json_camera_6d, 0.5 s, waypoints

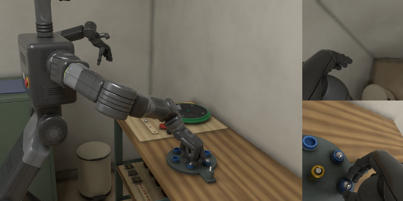R 150 227 1190, -3 94 34, 93 14 -32, 20, tips 14 28 124, 24 63 126, 7 63 124, -10 41 60, -21 40 54. L -275 -232 1879, -3 94 35, -49 29 -82, 96, tips 15 12 123, 21 -106 124, 4 -106 125, -13 -107 122, -28 -104 102. Base. Camera 668, 3 -94 -35
{"right": {"position": [0.150, 0.227, 1.190], "rotation": [0.354, -0.313, 0.881, 0.935, 0.145, -0.324], "gripper": 0.020, "thumb": [0.014, 0.028, 0.124], "index": [0.024, 0.063, 0.126], "middle": [0.007, 0.063, 0.124], "ring": [-0.010, 0.041, 0.060], "little": [-0.021, 0.040, 0.054]}, "left": {"position": [-0.275, -0.232, 1.879], "rotation": [0.872, 0.194, -0.450, -0.489, 0.292, -0.822], "gripper": 0.096, "thumb": [0.015, 0.012, 0.123], "index": [0.021, -0.106, 0.124], "middle": [0.004, -0.106, 0.125], "ring": [-0.013, -0.107, 0.122], "little": [-0.028, -0.104, 0.102]}, "base": [0.000, 0.000, 0.000]}

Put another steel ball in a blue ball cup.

{"right": {"position": [0.149, 0.202, 1.185], "rotation": [0.354, -0.313, 0.881, 0.935, 0.145, -0.324], "gripper": 0.023, "thumb": [0.015, 0.027, 0.124], "index": [0.024, 0.066, 0.126], "middle": [0.007, 0.065, 0.125], "ring": [-0.010, 0.040, 0.065], "little": [-0.021, 0.040, 0.057]}, "left": {"position": [-0.275, -0.232, 1.879], "rotation": [0.872, 0.193, -0.450, -0.489, 0.291, -0.822], "gripper": 0.096, "thumb": [0.015, 0.012, 0.123], "index": [0.021, -0.106, 0.124], "middle": [0.004, -0.106, 0.125], "ring": [-0.013, -0.107, 0.122], "little": [-0.028, -0.104, 0.102]}, "base": [0.000, 0.000, 0.000]}
